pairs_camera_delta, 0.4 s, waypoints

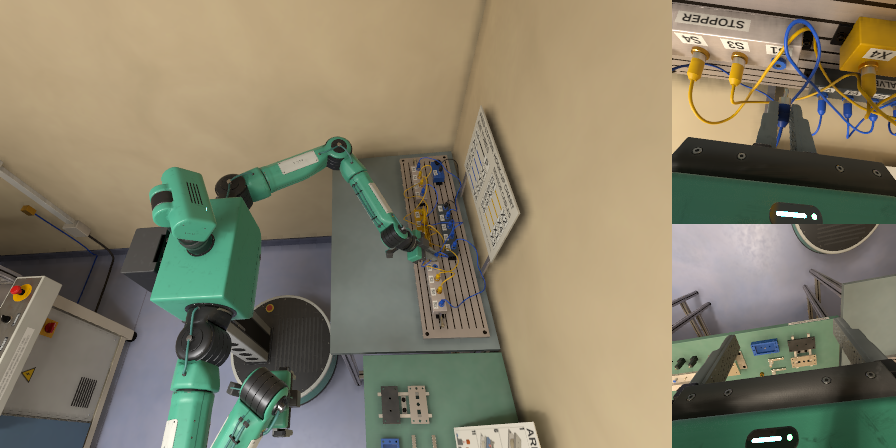R -115 441 843, 12 54 83, 0 -84 55, 110. L 364 117 1285, 79 38 48, 8 -85 53, 14. Base. Camera 1298, -12 -55 -83

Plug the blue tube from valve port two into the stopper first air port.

R: position x=+0 y=-1 z=+0 | L: position x=+9 y=+21 z=+10 rotation rx=-0.1 ry=+1.3 rz=-0.8 grip=-13 | base forward=+0 left=+0 turn_left=+0.0
